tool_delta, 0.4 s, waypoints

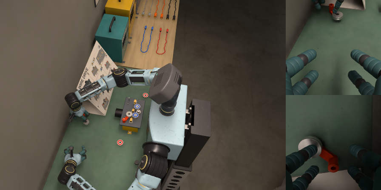R -319 1304 735, 4 99 9, -94 0 34, 45, tips 18 -31 131, 19 31 131, -19 30 131, -19 -31 131. L -296 1260 494, -2 61 79, 100 0 2, 49, tips 19 33 131, 19 -32 131, -19 -32 131, -19 32 131. Base. Camera 1349, 5 82 58, 100 -6 0

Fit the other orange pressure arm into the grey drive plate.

R499501519501500509501t500500500i500500500m500501500r500501500 L500501499500500500500t500500500i500500500m500499500r500500500 B500500500
